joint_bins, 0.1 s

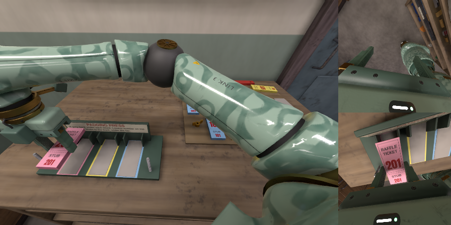R joints 116 -1 -89 73 138 -115 153, 524 63 95, 0 -1 -100, -64 -77 1, 49. L joints -31 76 62 139 147 -137 90, 320 404 58, 0 0 -100, 0 -100 0, 110. Torso joints 196. Base. Head -37 41. Camera 200 -49 385, 60 -45 -66, -60 -80 0

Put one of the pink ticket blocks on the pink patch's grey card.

128 128 128 128 127 128 128 103 128 128 128 128 128 128 128 255 128 128 128 128 128 128
